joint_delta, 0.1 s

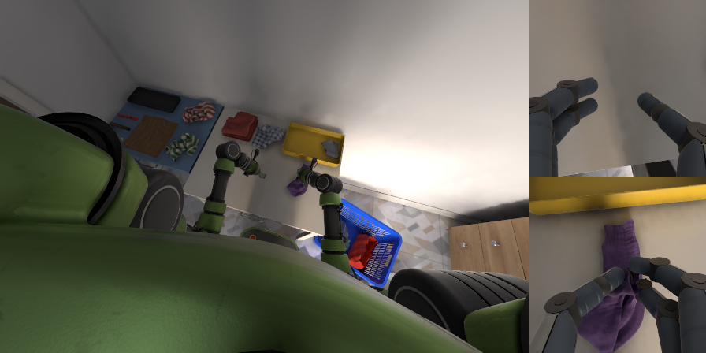R joints -15 -11 106 37 -61 84, 499 -66 861, 53 1 -85, 2 -100 0, 0, tips 0 -2 144, 12 19 144, -12 8 149. L joints 8 -12 114 45 -101 76, 414 173 872, 22 -8 -97, -19 -98 4, 40, tips 0 29 145, 12 -28 147, -12 -28 147. Torso joints 689. Base. Camera 88 18 1670, 37 12 -92, 31 -95 0

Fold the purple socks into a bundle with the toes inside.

R500497501502503496501t500512494i500500500m500480491 L500499501500500500501t500500500i500500500m500500500 B500500500
